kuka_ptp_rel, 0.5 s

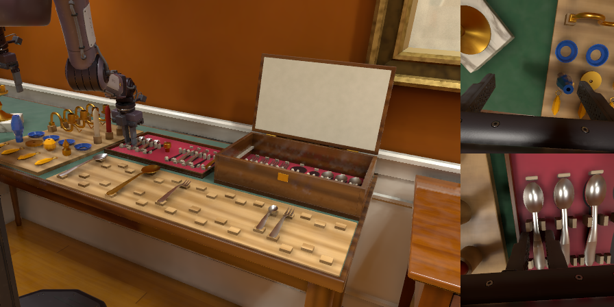R joints 12 -5 -29 63 6 -70 23, 484 -28 20, 12 0 -99, 0 -100 0, 20. L joints -27 -4 18 131 37 -97 -53, 295 363 205, 14 5 -99, 3 -100 -5, 110. Torso joints 918. Base. Camera -554 -937 495, 85 40 -36, 44 -89 5

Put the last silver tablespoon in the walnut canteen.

R: PTP_REL {A1 -1.62, A2 1.66, A3 -0.89, A4 10.55, A5 0.87, A6 -8.43, A7 -0.41}
R: GRIP(30.0)
